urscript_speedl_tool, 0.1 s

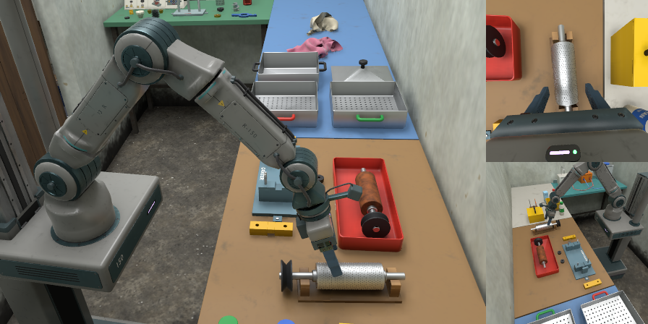R 154 700 675, 33 94 -13, -5 -12 -99, 71. Camera 1647, -3 55 83, 100 5 0

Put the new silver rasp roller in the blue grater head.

speedl(in_tool([0.000, -0.008, 0.114, 0.00, 0.00, 0.00]), a=5)
rq_move(90)
